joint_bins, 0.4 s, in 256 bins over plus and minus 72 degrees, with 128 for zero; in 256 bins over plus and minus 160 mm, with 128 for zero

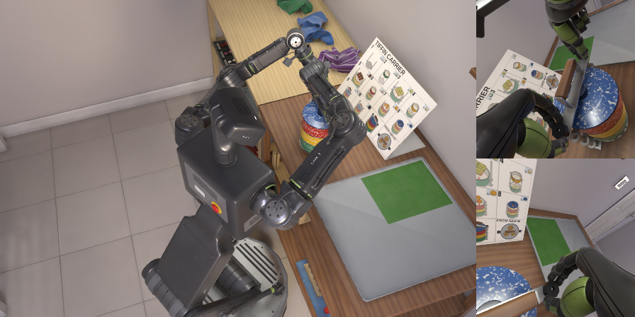R joints 120 2 -111 77 100 -109 138, 497 -47 1045, -1 0 -100, 29 -96 0, 21, tips 15 29 125, 24 65 125, 6 66 125, -10 42 57, -22 42 51. L joints 80 25 -47 70 87 -92 -32, 573 113 1042, 0 0 -100, -31 95 0, 20, tips 16 -29 124, 23 -65 125, 6 -63 125, -10 -42 56, -22 -41 51. Torso joints 368. Base. Camera -470 -662 2286, 38 47 -80, 74 -67 -4

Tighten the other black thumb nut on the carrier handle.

135 140 126 152 115 151 98 77 128 122 129 128 133 128 128 133 129 128 128 128 128 128 129 128 128 128 128 128 128 128 15 127 128 128 128 128 128 128 128 128 128 128 128 128 128 128 128 128 128 128
